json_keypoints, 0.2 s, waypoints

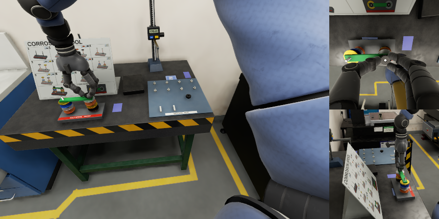R 755 92 131, 0 0 -100, -33 -94 0, 15, tips 0 -19 176, 15 19 178, -15 19 177. Base. Camera 133 -33 531, 67 -27 -69, -38 -93 0
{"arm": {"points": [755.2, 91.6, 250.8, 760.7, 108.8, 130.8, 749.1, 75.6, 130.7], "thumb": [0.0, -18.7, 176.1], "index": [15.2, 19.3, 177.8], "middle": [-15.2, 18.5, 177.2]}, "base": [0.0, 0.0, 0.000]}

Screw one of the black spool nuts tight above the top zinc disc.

{"arm": {"points": [755.1, 90.8, 249.7, 762.3, 98.7, 129.7, 747.5, 84.5, 129.6], "thumb": [0.0, -9.1, 172.7], "index": [15.2, 11.7, 175.6], "middle": [-15.2, 12.0, 175.2]}}
